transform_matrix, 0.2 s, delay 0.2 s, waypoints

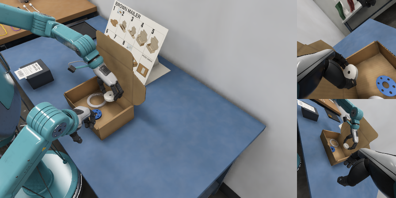R 358 -298 998, 1 0 -100, 64 77 0, 43, tips 15 18 125, 21 76 125, 4 76 125. L 497 -90 916, 1 -2 -100, -59 81 -3, 46, tips 15 -13 124, 21 -75 125, 4 -74 125. Base. Camera 390 -754 1597, 26 63 -73, 92 -38 0
right matrix: -0.768 0.641 0.006 0.358 0.641 0.768 -0.003 -0.298 -0.007 0.001 -1.000 0.998; gripper: 0.043; thumb: 0.015 0.018 0.125; index: 0.021 0.076 0.125; middle: 0.004 0.076 0.125
left matrix: -0.809 -0.588 0.015 0.497 -0.588 0.809 -0.025 -0.090 0.003 -0.029 -1.000 0.916; gripper: 0.046; thumb: 0.015 -0.013 0.124; index: 0.021 -0.075 0.125; middle: 0.004 -0.074 0.125
base: 0.000 0.000 0.000

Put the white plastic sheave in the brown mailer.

right matrix: -0.768 0.641 0.006 0.359 0.641 0.768 -0.003 -0.298 -0.006 0.002 -1.000 0.998; middle: 0.004 0.077 0.125
left matrix: -0.808 -0.589 0.016 0.497 -0.589 0.808 -0.027 -0.089 0.002 -0.031 -1.000 0.896; gripper: 0.031; thumb: 0.017 -0.035 0.121; index: 0.020 -0.061 0.122; middle: 0.004 -0.067 0.123
